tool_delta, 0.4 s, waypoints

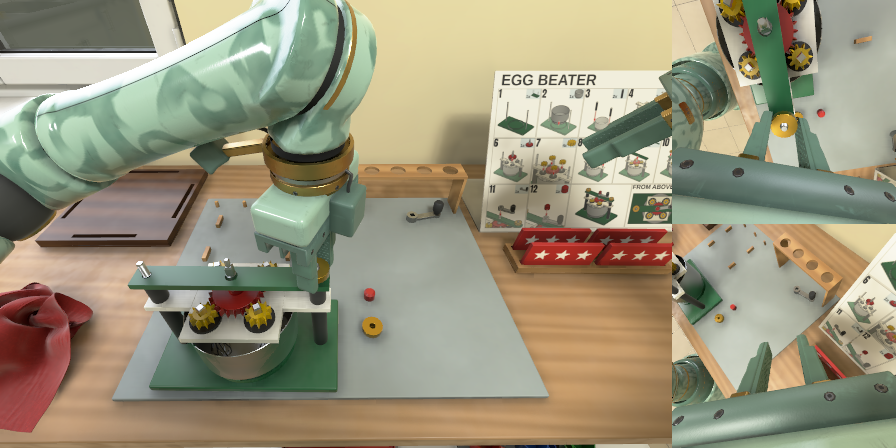R 320 188 347, -53 79 30, 50 0 87, 32. L -21 263 222, 0 100 2, 40 -2 92, 29. Base. Head 0 42. Camera 1280, 0 67 74, 100 0 0

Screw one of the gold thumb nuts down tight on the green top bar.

R499500500 L496502498499500565515 B500500500
